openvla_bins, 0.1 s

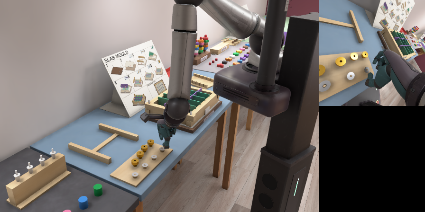R 14 144 1155, -1 90 44, -24 -43 87, 19, tips 17 23 106, 17 71 107, 6 44 74, -10 40 66, -21 39 60. Base. Camera 1524, 1 -90 -44

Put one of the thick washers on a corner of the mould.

128 133 130 128 128 128 52 128 128 128 128 128 128 128 128 128 128 128 128 128 128 128 128 128 128
